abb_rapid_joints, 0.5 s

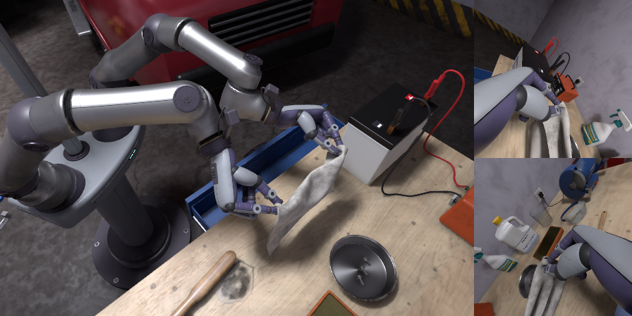R joints -24 43 54 112 -67 -22, 709 -134 1120, 87 13 -48, -4 -94 -33, 0, tips 17 38 138, 23 55 138, 5 32 80, -11 28 71. L joints -19 48 54 96 -30 -25, 800 64 1118, 81 -52 -28, -51 -85 10, 0, tips 17 -40 138, 23 -56 138, 5 -32 81, -11 -28 70. Camera 749 -414 1654, -22 56 -80, 94 35 -2
T_ROB_R: MoveAbsJ [-24.3,42.5,54.2,111.7,-67.1,-21.8], vmax, fine, tool0;
T_ROB_R: g_MoveTo 0.0;
T_ROB_R: Set_thumb [17.5,38.1,137.9];
T_ROB_R: Set_index [22.7,54.9,138.0];
T_ROB_R: Set_middle [5.5,32.4,80.3];
T_ROB_R: Set_ring [-11.0,28.1,70.8];
T_ROB_L: MoveAbsJ [-19.2,48.4,53.5,96.2,-29.9,-25.4], vmax, fine, tool0;
T_ROB_L: g_MoveTo 0.0;
T_ROB_L: Set_thumb [16.7,-39.8,137.8];
T_ROB_L: Set_index [22.8,-55.5,138.2];
T_ROB_L: Set_middle [5.5,-32.4,81.4];
T_ROB_L: Set_ring [-11.0,-28.0,70.5];

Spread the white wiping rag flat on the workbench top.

T_ROB_R: MoveAbsJ [-20.6,47.0,47.6,112.2,-63.7,-26.9], vmax, fine, tool0;
T_ROB_R: Set_thumb [18.3,59.8,130.3];
T_ROB_R: Set_index [20.8,36.4,129.5];
T_ROB_R: Set_middle [5.5,32.2,78.6];
T_ROB_R: Set_ring [-10.9,28.1,70.6];
T_ROB_L: MoveAbsJ [-18.0,57.1,39.4,105.7,-29.8,-36.3], vmax, fine, tool0;
T_ROB_L: g_MoveTo 0.4;
T_ROB_L: Set_thumb [18.1,-60.4,130.5];
T_ROB_L: Set_index [20.8,-37.8,130.3];
T_ROB_L: Set_middle [5.5,-32.0,79.2];
T_ROB_L: Set_ring [-10.9,-28.2,70.0];
